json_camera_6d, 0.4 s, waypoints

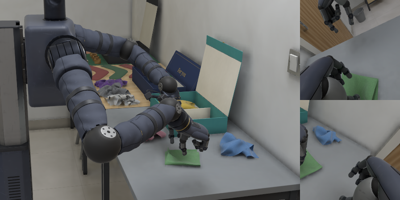R 145 167 1540, -3 83 55, 94 -16 30, 29, tips 15 16 125, 15 77 126, 6 43 74, -10 40 66, -21 39 59. L 100 161 1723, -7 96 27, -55 -26 79, 24, tips 15 -19 125, 15 -74 126, 6 -43 74, -10 -40 66, -22 -39 59. Base. Camera 1556, 2 -95 -31
{"right": {"position": [0.145, 0.167, 1.540], "rotation": [-0.342, -0.529, 0.777, 0.939, -0.162, 0.303], "gripper": 0.029, "thumb": [0.015, 0.016, 0.125], "index": [0.015, 0.077, 0.126], "middle": [0.006, 0.043, 0.074], "ring": [-0.010, 0.040, 0.066], "little": [-0.021, 0.039, 0.059]}, "left": {"position": [0.100, 0.161, 1.723], "rotation": [-0.834, 0.094, -0.544, -0.548, -0.263, 0.794], "gripper": 0.024, "thumb": [0.015, -0.019, 0.125], "index": [0.015, -0.074, 0.126], "middle": [0.006, -0.043, 0.074], "ring": [-0.010, -0.040, 0.066], "little": [-0.022, -0.039, 0.059]}, "base": [0.000, 0.000, 0.000]}

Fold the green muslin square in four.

{"right": {"position": [0.145, 0.167, 1.540], "rotation": [-0.342, -0.529, 0.777, 0.939, -0.162, 0.303], "gripper": 0.028, "thumb": [0.015, 0.016, 0.125], "index": [0.015, 0.076, 0.126], "middle": [0.007, 0.043, 0.074], "ring": [-0.010, 0.040, 0.066], "little": [-0.022, 0.039, 0.059]}, "left": {"position": [0.109, 0.177, 1.704], "rotation": [-0.974, 0.017, -0.228, -0.223, -0.291, 0.931], "gripper": 0.024, "thumb": [0.015, -0.019, 0.125], "index": [0.015, -0.074, 0.126], "middle": [0.006, -0.043, 0.074], "ring": [-0.010, -0.040, 0.065], "little": [-0.022, -0.039, 0.059]}, "base": [0.000, 0.000, 0.000]}
